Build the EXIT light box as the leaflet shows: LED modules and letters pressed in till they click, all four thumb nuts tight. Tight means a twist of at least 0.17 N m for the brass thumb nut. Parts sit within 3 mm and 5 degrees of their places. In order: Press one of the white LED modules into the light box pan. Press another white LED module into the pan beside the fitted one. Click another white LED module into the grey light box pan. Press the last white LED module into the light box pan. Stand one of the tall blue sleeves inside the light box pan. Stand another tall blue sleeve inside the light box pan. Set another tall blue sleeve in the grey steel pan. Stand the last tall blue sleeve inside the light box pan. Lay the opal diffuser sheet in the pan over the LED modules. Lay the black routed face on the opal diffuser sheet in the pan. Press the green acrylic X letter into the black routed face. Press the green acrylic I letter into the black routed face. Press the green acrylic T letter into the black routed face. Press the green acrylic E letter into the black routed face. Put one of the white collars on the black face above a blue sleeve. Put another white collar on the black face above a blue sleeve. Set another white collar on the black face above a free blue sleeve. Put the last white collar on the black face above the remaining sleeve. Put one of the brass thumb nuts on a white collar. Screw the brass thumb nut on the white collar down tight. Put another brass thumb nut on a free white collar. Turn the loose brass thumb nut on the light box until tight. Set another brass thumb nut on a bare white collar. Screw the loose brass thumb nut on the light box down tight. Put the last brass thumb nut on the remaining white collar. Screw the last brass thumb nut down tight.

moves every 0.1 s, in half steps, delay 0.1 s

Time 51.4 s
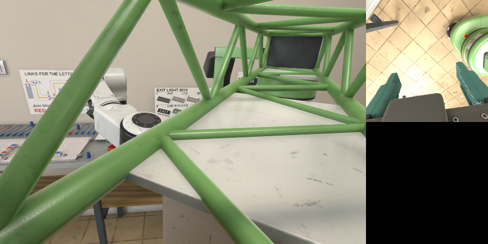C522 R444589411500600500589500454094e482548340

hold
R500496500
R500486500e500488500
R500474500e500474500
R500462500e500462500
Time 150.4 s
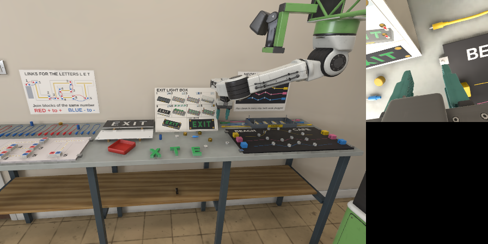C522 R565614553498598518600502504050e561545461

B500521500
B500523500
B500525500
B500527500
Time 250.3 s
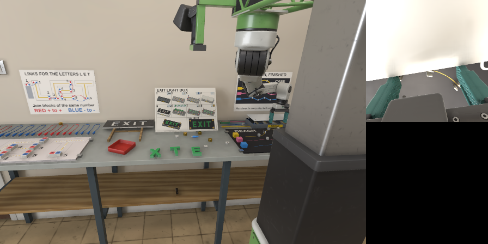C522 R666624569500600500599500510094e599554522

R501498506
R500494503
R500478497
R499458494
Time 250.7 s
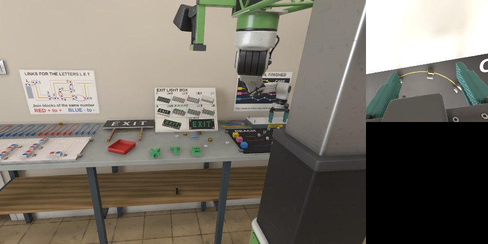C522 R666624570500600500599500510094e600553522

R500430493e480482518
R499406494e479470522
R499394494e485464521
R501396496e491460519
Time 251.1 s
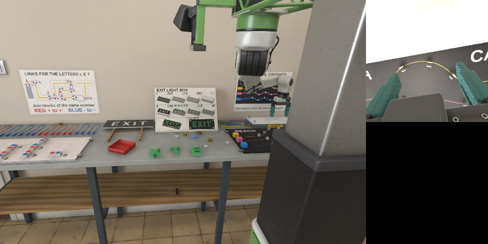C522 R666610569500600500599500511094e595550526

R502418497
R500446497
R498474499
hold
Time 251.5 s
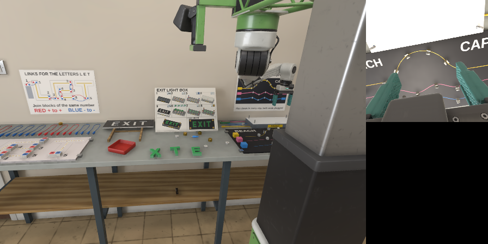C522 R667593568500600500599500510094e594543529

hold
hold
R487500498500500500476
R469500495
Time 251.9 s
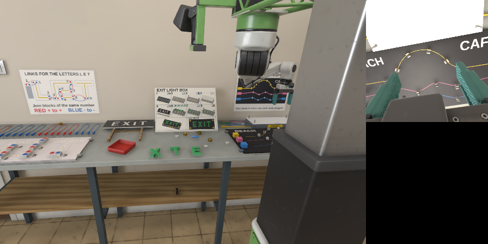C522 R666592568500600500599500510094e594543529

R443504493
R420506491
R401506490e400534504
R393506487e388518505
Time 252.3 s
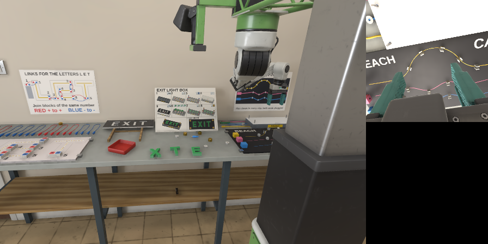C522 R652593567500600500599500511074e582549530

R389506486e382498506
R389508486e380486502
R388508488e384490493
R388508488499498502500e389488486
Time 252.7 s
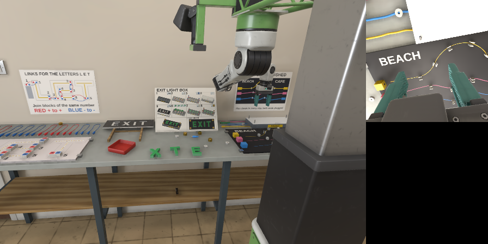C522 R629594564500600501599500510070e558550531

R389506486e393492477
R389506486e400504467
R388506488e403506460
R388508488e402486461
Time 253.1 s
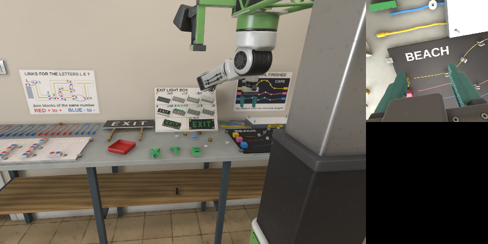C522 R605596561500600501599500511070e535549525

R389506489e406482456
R391506487e413494447
R391506487e419498441
R389508486
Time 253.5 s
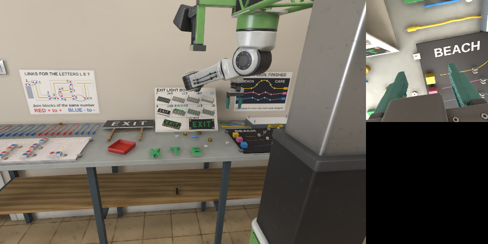C522 R582597558500600501599500511070e515548515

R391506487
R391506487
R391508487e441496432
R391508487e445492433
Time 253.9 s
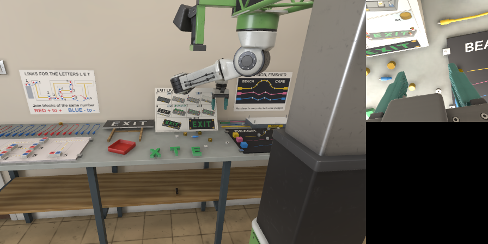C522 R558599555500600500599500511070e499548501

R389506489e451492432
R388506488e457492434
R391506487e461488437
R391506487
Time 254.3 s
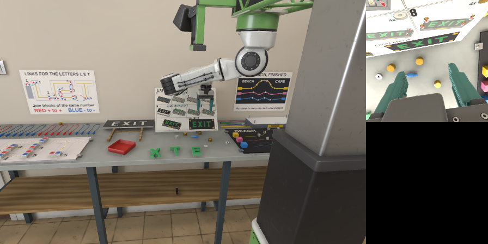C522 R534601553500600500599500511070e489547486

R391506487
R391506487
R391506487
R389506489e482486457
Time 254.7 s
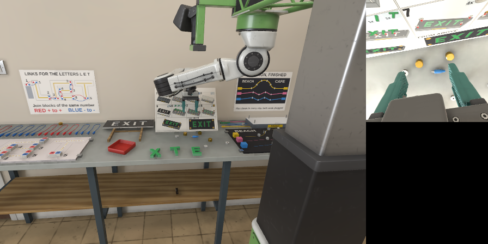C522 R510602550500600500599500511070e482545474

R389506489e484484464
R391506487e488488469
R399506489e492494477
R409506489e493492485
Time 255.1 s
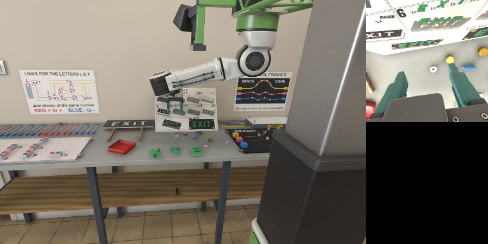C522 R487604547500600500599500511070e479543466

R434504492e496494492
R457502494e496494495
R481500499
hold
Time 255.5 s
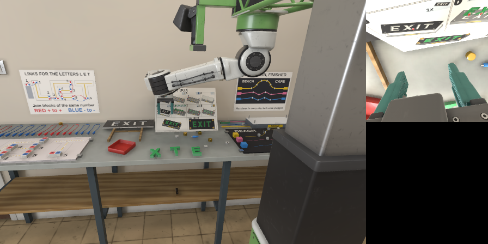C522 R474605546500600500599500511070e478542463

R500500500
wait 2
B501505500
B503514500
B504524500
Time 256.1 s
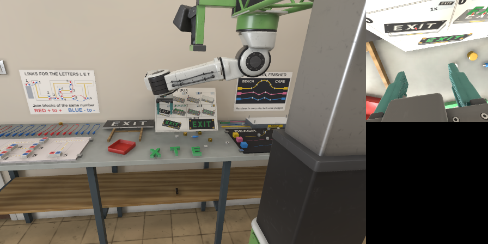C522 R473605546500600500599500511070e477542463

B505533500
B507540499
B508546499
B508550500
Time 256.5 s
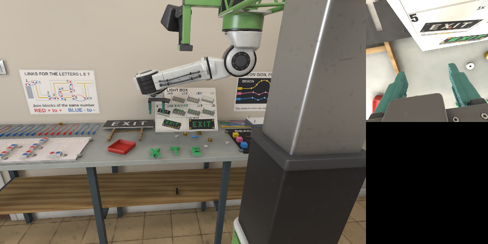C522 R459605547500600500599500511070e463541464

B509552500
B509553499
B508551499
B508546500
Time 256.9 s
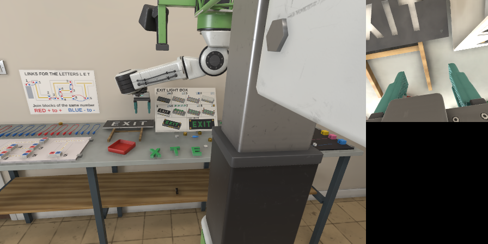C522 R436605548500600500599500511070e440542466

B507540500
B505532500
B504523500
B502513500
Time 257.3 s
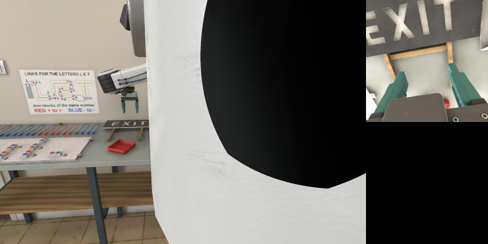C522 R418605549500600500599500511070e422542467

hold
hold
hold
hold
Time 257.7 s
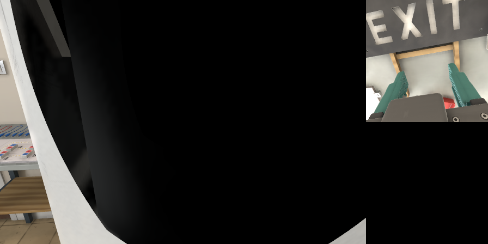C522 R415605549500600500599500511070e419542467

hold
hold
R499500514 B500500500
R498498530
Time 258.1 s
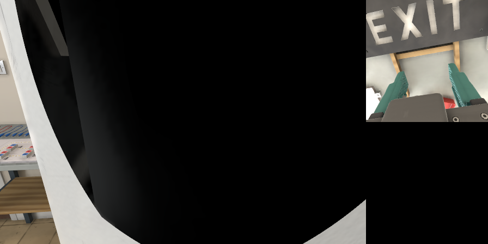C522 R415605549500600500599500511070e419542467

R498498550
R497498562
R497498555
R497498538
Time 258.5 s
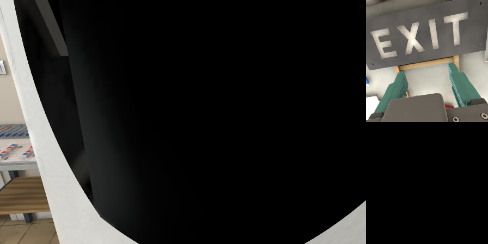C522 R414605561500600500599500511070e421541477

R498498520
R500500507
hold
hold
R500514503500500500476
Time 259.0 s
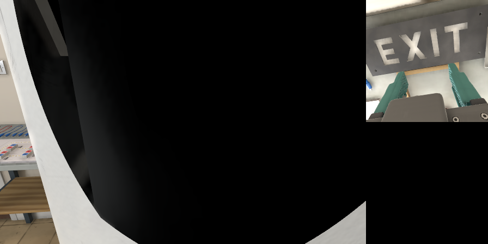C522 R414604564500600500599500511070e423540482

R498530506
R498552513
R495568516e520522527
R497574518
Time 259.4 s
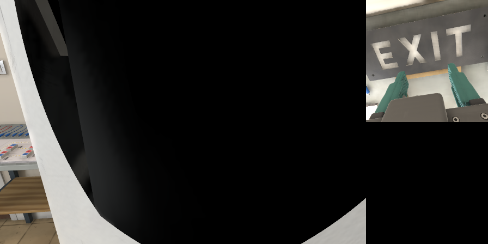C522 R413611566500600500599500511064e425543485

R495568516
R497558510
R499546504
R499534502
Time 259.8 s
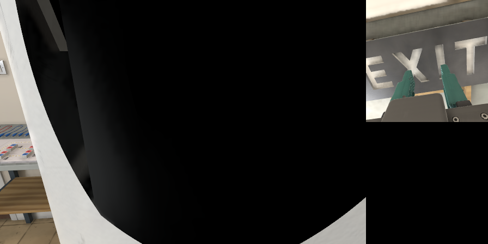C522 R412626569500600500599500511046e430548491

R500524500
R500514500
R500508500
hold
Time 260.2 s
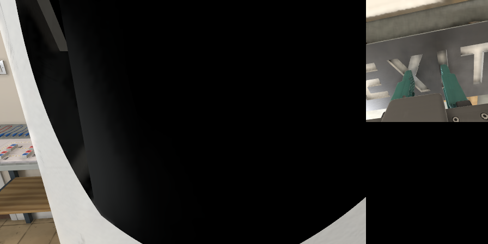C522 R412631569500600500599500511046e432551492

hold
R500498500500500500460
R500500500500500500460
R500500500500500500460
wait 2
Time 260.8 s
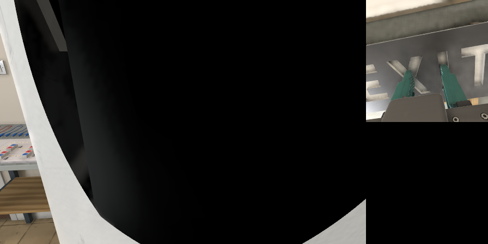C522 R412632569500600500599500511044e432551492

R501498498500500500460
hold
hold
R500498500
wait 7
R499498502
hold
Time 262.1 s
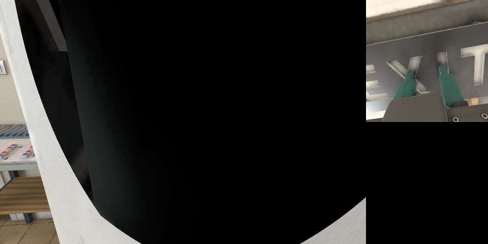C522 R412632569500600500599500511040e432551492

hold
hold
R501486498
R500472497
R498450496
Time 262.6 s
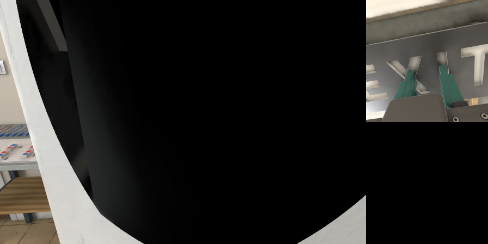C522 R412631569500600500599500511040e432551492

R500436490e474470478
R498434469
R494446444
R492464420
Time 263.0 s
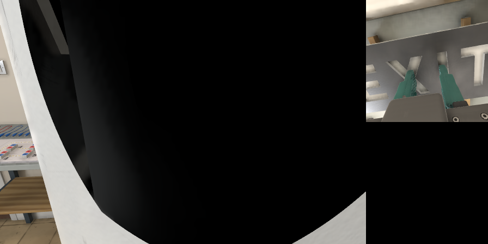C522 R412620566499600500599500511040e427546486

R492478403e465500398
R499484393e472502393
R511488397e481504397
R535492414e491508414
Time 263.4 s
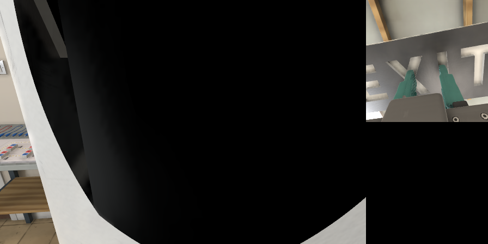C522 R411614547499600500599501511040e420546465

R559496436e498512434
R586498463e503514465
R602498485e506516492
R611498497498502499500e507518510
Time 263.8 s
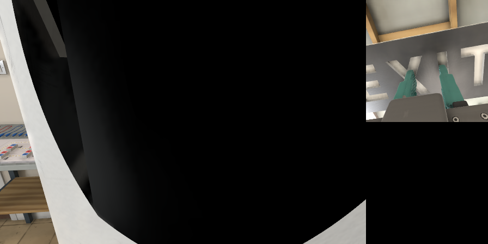C522 R422613533499600501599501511040e419548451

R612498502e509520521
R614498503e510520530
R614498503e511520535
R612498502e514520542
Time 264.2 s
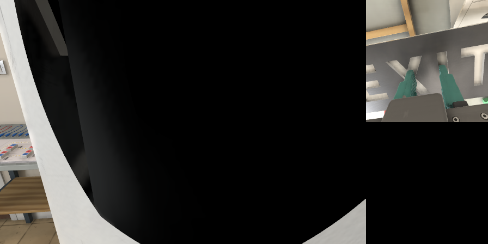C522 R446613533500600500599500511040e421552455

R611498504e518522547
R609496503e521524552
R612498502e527526559
R612498502e529524566
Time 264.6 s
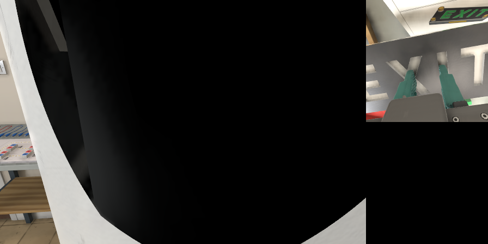C522 R470613534500600500599500511040e425557465

R612498502e536524570
R609496503e543526571
R611496504e546520576
R611496504e545498587
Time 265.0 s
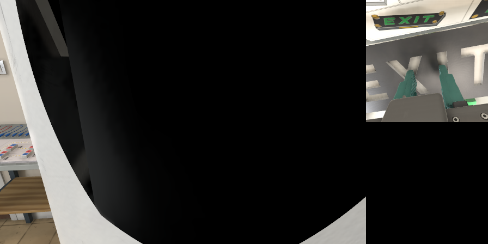C522 R493614535500600500599500511040e433563480

R612498502e551494589
R611496504501502498500e564506581
R612496505e572512577
R611498507e574490586
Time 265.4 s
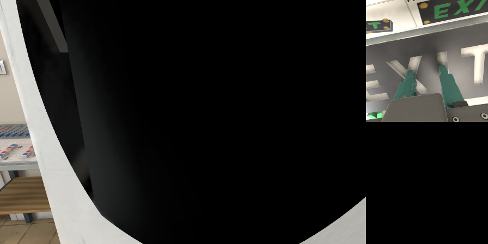C522 R514614536500600500599500511040e444564498

R609498507e579484582
R609496507e588494569
R611496507e597504558
R611498507e600504550
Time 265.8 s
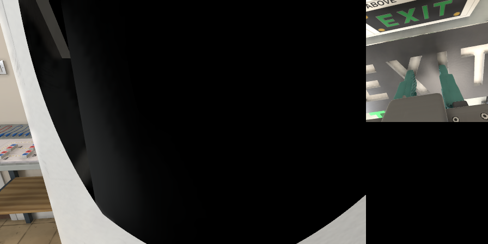C522 R538614537500600500599500510040e462563515

R610498508e602500544
R610496508e602494540
R610496508e603492532
R603496508e597490526
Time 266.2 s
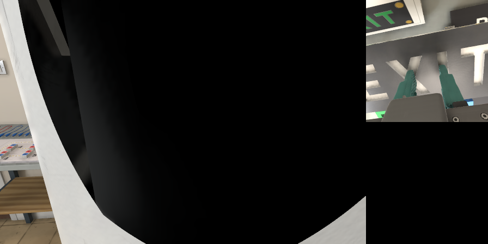C522 R565614539500600500599500510040e484563525

R591496507e586488518
R565496505e563488511
R541496505
R519496504
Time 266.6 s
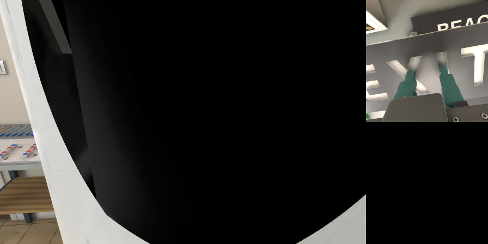C522 R583614540500600500600500510040e503561529

hold
R499496502
hold
hold
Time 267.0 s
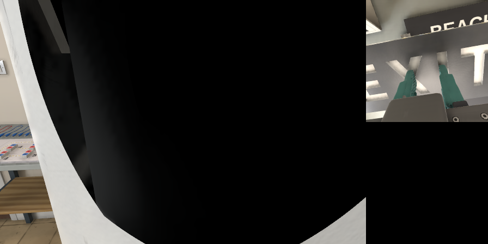C522 R587613541500600500600500510040e505560530

hold
B500498500
B500492500
B500484500
B500476500
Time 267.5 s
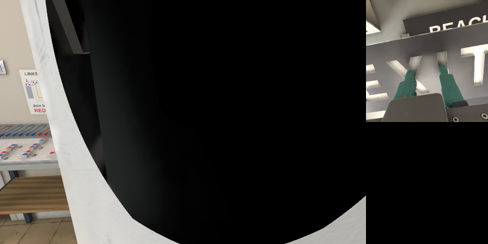C522 R588613541500600500600499510040e506560530

B500469501
B500462501
B500456500
B500451500
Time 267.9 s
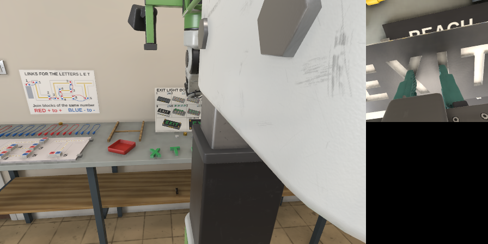C522 R601613542500600500599500510040e520560531

B500446500
B500444500
B500443501
R498496499500498500500 B500443501
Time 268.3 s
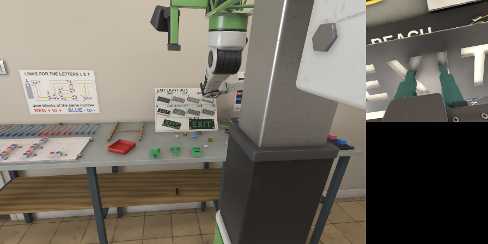C522 R625614545500600500599500510040e543560534

B500445500
B500447500
B500451500
R500498500 B500457500
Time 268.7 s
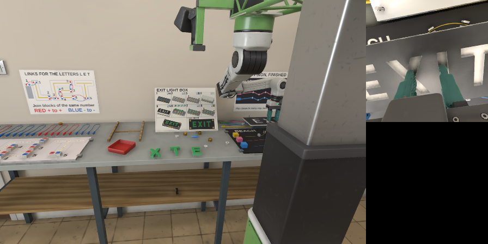C522 R649613548500600500599500511040e567560536

B500463500
B500470500
B500478500
B500486500
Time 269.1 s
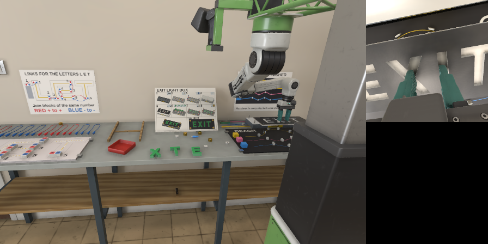C522 R664614550500600500599500511040e584560538

hold
hold
hold
hold
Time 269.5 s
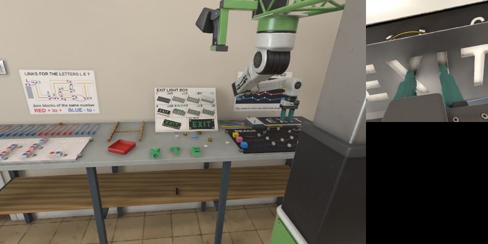C522 R669614550500600500599500511040e587560539

R499496512
R497496528
R497498552
R496498571
